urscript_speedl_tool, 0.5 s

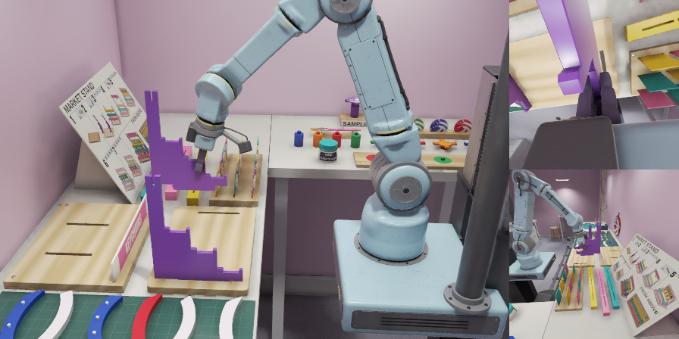R -126 528 1112, -26 97 2, 5 -1 100, 8. Base. Camera 1498, 0 44 90, 100 0 0

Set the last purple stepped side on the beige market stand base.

speedl(in_tool([-0.120, 0.014, 0.076, 0.02, 0.01, 0.01]), a=5)
rq_move(255)
set_base([0.000, 0.000, 0.000])
